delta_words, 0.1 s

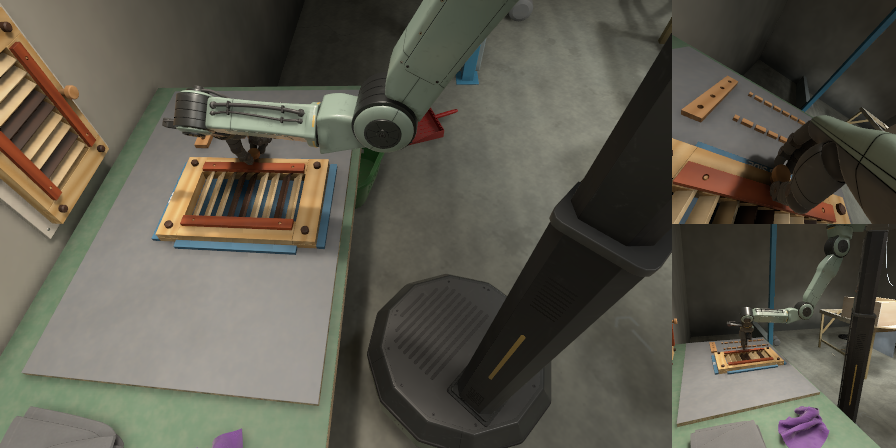R -267 671 709, 0 100 3, 38 -3 93, 20, tips 19 36 148, 31 75 150, 8 75 150, -14 52 67. Base. Camera 746, -8 81 58, 100 10 0

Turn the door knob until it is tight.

R left 1 cw 20 tipright 1 close 15t503517495i499492497m500492497r500500500 B500500500
